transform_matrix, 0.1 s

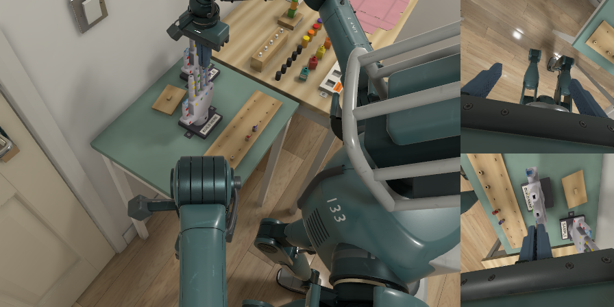R 457 -318 244, 0 -1 -100, 95 -31 0, 3. L 317 155 310, 0 0 -100, 0 -100 0, 110. Base. Camera 259 336 877, 9 -53 -84, -97 -25 5
right matrix: 0.310 0.951 0.000 0.457 0.951 -0.310 -0.006 -0.318 -0.006 0.002 -1.000 0.244; gripper: 0.003
left matrix: 1.000 0.001 -0.001 0.317 0.001 -1.000 -0.001 0.155 -0.001 0.001 -1.000 0.310; gripper: 0.110
base: 0.000 0.000 0.000

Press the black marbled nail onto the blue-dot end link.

right matrix: 0.310 0.951 0.005 0.458 0.951 -0.310 -0.007 -0.318 -0.005 0.007 -1.000 0.248; gripper: 0.000
left matrix: 1.000 0.001 0.000 0.316 0.001 -1.000 -0.001 0.156 0.000 0.001 -1.000 0.310
